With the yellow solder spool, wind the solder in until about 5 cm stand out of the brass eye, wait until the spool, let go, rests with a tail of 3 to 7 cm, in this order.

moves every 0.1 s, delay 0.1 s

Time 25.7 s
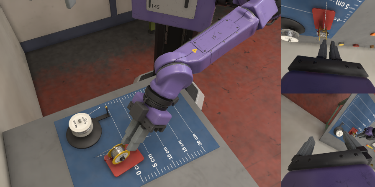C553 R446585380500600500595500469094e460573451 L491646317453575455558488419014e581594396

hold
L500504501500500501486
L501510501
L502517501500500500500
L502519501
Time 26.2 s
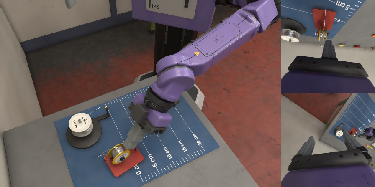C553 R446585380500600500595500469094e460573451 L491647317451576456557489418000e581595395

L500516500
L497511499
L494503497
L492496495
L491491494
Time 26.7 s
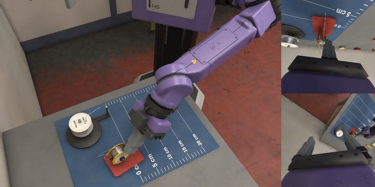C553 R446585380500600500595500469094e460573451 L491654316452576456557489418000e580597394

L490491493
L489492493
L488494493
L488497492
L488499492
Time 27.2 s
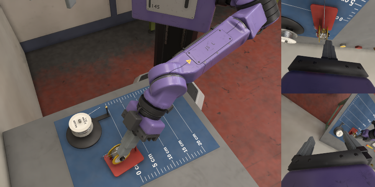C553 R446585380500600500595500469094e460573451 L486650313452576456557489419000e573601394

L488502492
L489503493
L491499495
L494494497
L498492498
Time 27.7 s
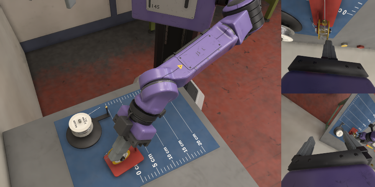C553 R446585380500600500595500469094e460573451 L482650310452576456557489418000e567605394

hold
hold
hold
L510498506
L520499513
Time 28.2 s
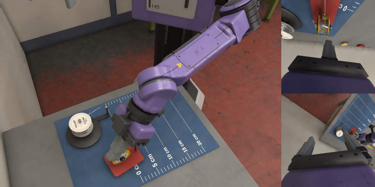C553 R446585380500600500595500469094e460573451 L481648310452576456557489419000e566605395

L529506519
L530517520e541480499
L520519514e527491498
L507514505
L496504498
